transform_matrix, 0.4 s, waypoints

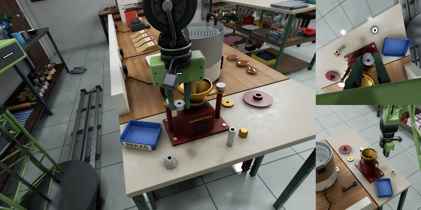R 807 -145 178, 0 0 -100, -100 -3 0, 28. Base. Camera 788 -480 461, -8 78 -62, 99 0 -13
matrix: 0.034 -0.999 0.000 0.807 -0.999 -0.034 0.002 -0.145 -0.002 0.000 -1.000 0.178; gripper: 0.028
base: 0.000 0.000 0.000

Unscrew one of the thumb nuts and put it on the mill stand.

matrix: -0.516 -0.856 0.005 0.815 -0.856 0.516 -0.004 -0.163 0.001 -0.006 -1.000 0.136; gripper: 0.020
